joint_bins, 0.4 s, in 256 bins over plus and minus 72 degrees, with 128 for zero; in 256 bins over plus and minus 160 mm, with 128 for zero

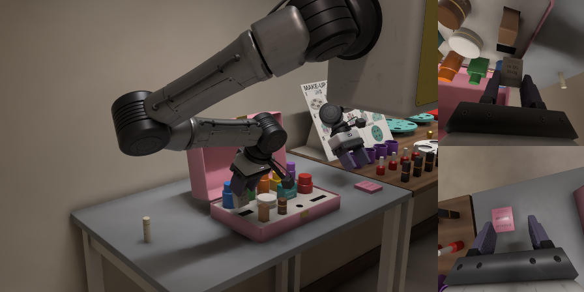R joints 68 53 -114 96 101 -79 41, 323 -330 83, -65 3 -76, 4 100 0, 60. L joints 56 37 -106 128 19 -87 105, 349 123 121, 45 3 -89, -6 100 0, 39. Torso joints 456. Base. Camera -498 897 580, 74 -61 -29, -64 -77 -1

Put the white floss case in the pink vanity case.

122 126 127 116 132 126 118 200 123 123 119 125 105 125 133 84 128 128 128 128
